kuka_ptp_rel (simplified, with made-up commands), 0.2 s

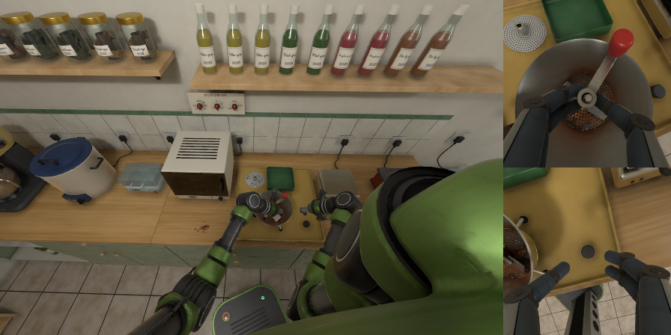R joints 55 -13 117 43 -105 76, 327 -429 1020, 17 -12 -98, -57 -83 0, 47, tips 0 -32 145, 12 31 147, -12 32 147. L joints -47 19 73 45 -68 67, 442 -284 1002, 34 -40 -85, -76 -65 0, 12, tips 0 15 145, 12 -13 146, -12 -14 146. Torso joints 824. Base. Camera 103 -31 1824, 58 -24 -78, -38 -92 0

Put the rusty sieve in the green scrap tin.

R: PTP_REL {A1 0.25, A2 -0.18, A3 0.48, A4 0.40, A5 -0.41, A6 -0.85}
R: GRIP(46.7)
L: PTP_REL {A1 0.06, A2 -0.07, A3 0.61, A4 -0.13, A5 -0.41, A6 0.36}
L: GRIP(0.0)
L: SET_thumb({thumb_x 0.0, thumb_y -1.0, thumb_z 0.1})
